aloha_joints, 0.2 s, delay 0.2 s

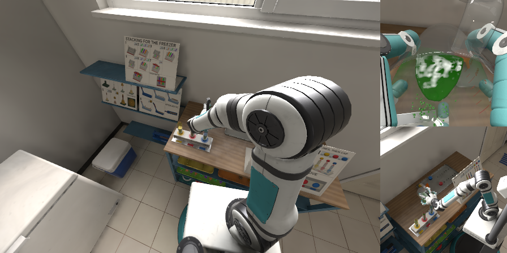R joints -36 15 131 -96 50 -92, 576 140 243, 79 -36 -49, -60 -59 -54, 107, tips 0 -59 146, 55 -19 146, 36 48 147, -39 52 147, -58 -19 146. Torso joints 740. Base. Camera 16 201 819, 60 10 -79, 16 -99 0
[-0.628, 0.259, 2.278, -1.673, 0.867, -1.612, 0.68, 0.000, -0.059, 0.146, 0.055, -0.019, 0.146, 0.036, 0.048, 0.147, -0.039, 0.052, 0.147, -0.058, -0.019, 0.146, 0.740, 0.000, 0.000, 0.000]

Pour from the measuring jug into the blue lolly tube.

[-0.577, 0.229, 2.236, -1.592, 0.786, -1.744, 0.59, 0.000, -0.023, 0.137, 0.007, -0.006, 0.129, 0.010, 0.007, 0.131, -0.011, 0.009, 0.133, -0.008, -0.003, 0.128, 0.740, 0.000, 0.000, 0.000]
